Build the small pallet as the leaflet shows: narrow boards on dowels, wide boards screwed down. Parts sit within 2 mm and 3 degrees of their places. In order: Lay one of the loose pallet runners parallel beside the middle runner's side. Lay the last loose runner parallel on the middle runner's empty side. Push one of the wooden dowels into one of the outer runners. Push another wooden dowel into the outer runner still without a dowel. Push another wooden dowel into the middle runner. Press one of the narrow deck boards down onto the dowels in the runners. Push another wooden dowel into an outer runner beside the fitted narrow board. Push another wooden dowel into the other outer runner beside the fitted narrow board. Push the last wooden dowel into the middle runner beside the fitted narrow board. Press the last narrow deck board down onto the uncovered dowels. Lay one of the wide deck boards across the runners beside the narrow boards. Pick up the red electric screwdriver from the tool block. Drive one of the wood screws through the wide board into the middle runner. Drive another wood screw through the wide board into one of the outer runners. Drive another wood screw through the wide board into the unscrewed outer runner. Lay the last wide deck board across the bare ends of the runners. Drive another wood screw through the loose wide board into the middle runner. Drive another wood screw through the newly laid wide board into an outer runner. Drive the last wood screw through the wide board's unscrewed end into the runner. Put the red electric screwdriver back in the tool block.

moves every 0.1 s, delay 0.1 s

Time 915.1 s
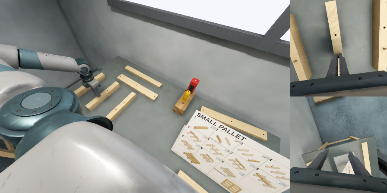C554 R662615226500600500412500452076e639549144 L411667376500600500580500440006e360550330 E537554

L499502499500500500510
hold
hold
hold
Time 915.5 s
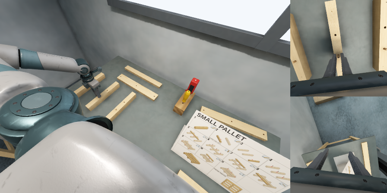C554 R662615226500600500412500452076e639549144 L411667376500600500580500440016e361550330 E537554

L499498499
L500490499
L499482500
L495483504
L491489507
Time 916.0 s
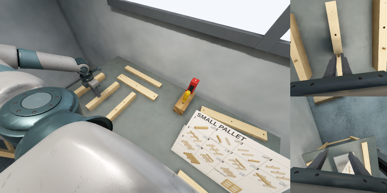C554 R662615226500600500412500452076e639549144 L411666376500600500580500440016e360549328 E537554

L491499506
L494505504
L497512502
L499516500
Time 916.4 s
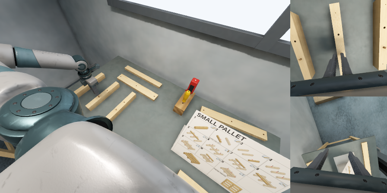C554 R662615226500600500412500452076e639549144 L409663378500600500580500440016e359549328 E537554

L500519499
L500523499
L499521499
hold
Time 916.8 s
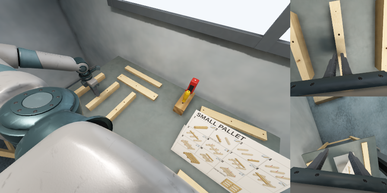C554 R662615227500600500412500452076e638549145 L408667379500600500580500440016e360549331 E537554

hold
hold
hold
L499500499
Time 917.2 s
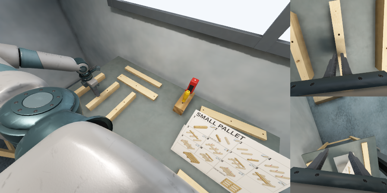C554 R661616227500600501412500452076e638549146 L408667380501600500580500440016e360549331 E537554

L502485500500499500500e494500492
L514476506500494500500e498502497
L529472512501488500500
L542479517500482500500
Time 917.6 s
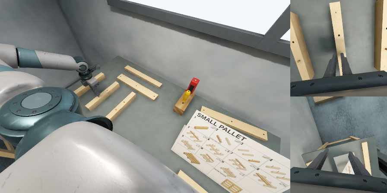C554 R662615226500600500412500452076e639549144 L409665378500600500580499440016e360549328 E537554

L550488521500478500500
L553494525500476500500
L554497526500476500500
L554498525500476500500
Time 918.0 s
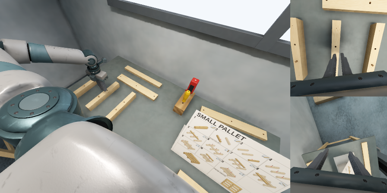C554 R662615226500600500412500452076e639549144 L424659386500600500592500460016e366552338 E537554

L554498524500476500500
L554498524500476500500
L555498524500476500500e542506539
L555498525501476500500
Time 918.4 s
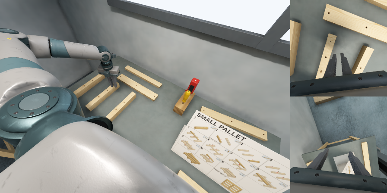C554 R661615226500600500412500452076e638549144 L442659394500600500599500486016e378555351 E537554

L555497525501476500500
L554497525501476500500
L554497525500476499500
L554498524500476499500
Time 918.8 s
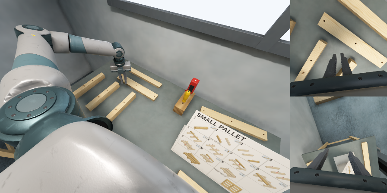C554 R661615226500600500412500452076e638549144 L457658401500600500600500510016e392557362 E537554

L554498524500476500500
L555498525501476500500
L555498525501476500500e555505523
L554498524501476500500e557505521
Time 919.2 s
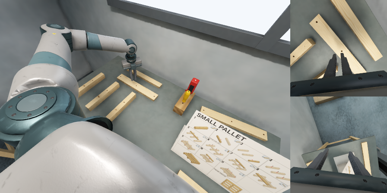C554 R661615226500600500412500452076e638549144 L477658410500600499592500539016e408560371 E537554

L554497525501476499500e556504518
L554497525500476499500
L553498524500477499500
L549498522501479500500
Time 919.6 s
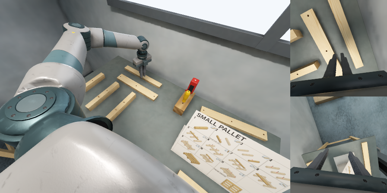C554 R661615226500600500412500452076e638549144 L494657418500600499578500563016e425561377 E537554

L542498518501482500500
L528499512501488500500
hold
L504499502
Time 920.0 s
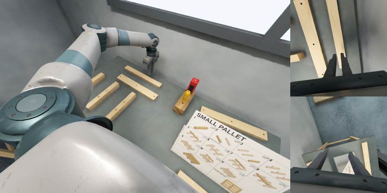C554 R661615226500600500412500452076e638549143 L509657425500600499563500578016e441563380 E537554

hold
hold
hold
hold
